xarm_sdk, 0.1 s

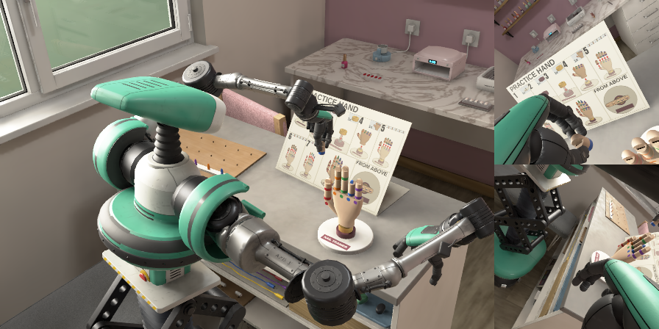R 330 -529 175, 1 0 -100, -6 100 0, 65, tips 15 7 124, 24 87 126, 7 87 125, -10 41 66, -21 39 60. L 482 -101 266, 1 0 -100, -95 -30 -1, 11, tips 15 -34 124, 23 -60 125, 6 -60 126, -10 -43 56, -22 -42 51. Base. Camera -523 -998 1037, 54 66 -52, 75 -65 -5
right.set_servo_cartesian([329.6, -528.7, 175.4, 179.9, 0.7, -176.3])
right.set_gripper_position(579)
right.move_thumb(14.6, 6.9, 124.0)
right.move_index(23.7, 87.3, 125.5)
right.move_middle(6.7, 87.4, 125.4)
right.move_ring(-9.6, 40.6, 66.2)
right.move_little(-21.4, 39.0, 59.7)
left.set_servo_cartesian([481.8, -101.3, 266.1, -179.3, 0.0, -72.7])
left.set_gripper_position(94)
left.move_thumb(14.9, -34.4, 124.4)
left.move_index(23.4, -60.3, 125.2)
left.move_middle(6.1, -59.8, 125.6)
left.move_ring(-10.2, -42.8, 56.0)
left.move_little(-22.0, -41.6, 50.7)
base.move(0.0, 0.0, 0.0)

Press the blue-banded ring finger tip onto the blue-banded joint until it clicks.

right.set_servo_cartesian([329.6, -528.5, 175.4, 179.9, 0.7, -176.3])
right.set_gripper_position(582)
right.move_thumb(14.7, 6.7, 124.0)
right.move_index(23.7, 87.5, 125.5)
right.move_middle(6.7, 87.5, 125.4)
right.move_little(-21.2, 39.5, 59.2)
left.set_servo_cartesian([480.4, -156.3, 276.7, -178.8, 0.0, -77.2])
left.set_gripper_position(0)
left.move_thumb(16.1, -46.0, 120.9)
left.move_index(22.5, -54.5, 123.5)
left.move_middle(5.5, -53.1, 122.5)
left.move_ring(-10.4, -43.0, 55.9)
left.move_little(-21.3, -40.8, 51.3)
base.move(0.0, -0.1, 0.0)
